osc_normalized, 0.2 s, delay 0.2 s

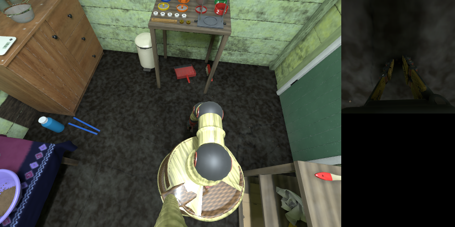R 416 -250 20, 0 0 -100, 52 85 0, 28. Base. Head -25 64. Camera 31 162 1486, 39 -18 -90, -42 -91 0

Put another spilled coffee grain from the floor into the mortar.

[-0.005, 0.003, 0.010, -0.005, -0.012, 0.177, 0.58, 0.000, 0.000, 0.000, 0.000, 0.000]
